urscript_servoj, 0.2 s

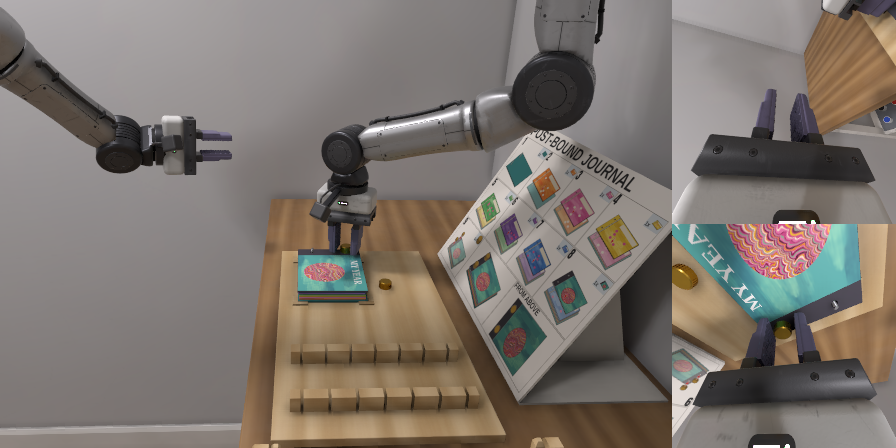R joints -1 9 -61 81 3 -72 80, 203 -5 50, 1 0 -100, 34 94 0, 27. L joints -1 49 -54 84 -14 51 128, 282 211 205, 26 -96 -6, -9 4 -99, 21. Torso joints 747. Base. Camera -688 86 452, 92 -8 -38, -7 -100 3
servoj([-0.0123, 0.1550, -1.0652, 1.4063, 0.0610, -1.2631, 1.3955]) # right
rq_move(183) # right
servoj([-0.0150, 0.8489, -0.9473, 1.4590, -0.2404, 0.8975, 2.2401]) # left
rq_move(198) # left
set_torso([0.747])
set_base([0.000, 0.000, 0.0000])

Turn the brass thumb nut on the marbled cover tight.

servoj([0.0930, 0.2037, -1.2318, 1.4069, 0.1630, -1.2449, 1.0385]) # right
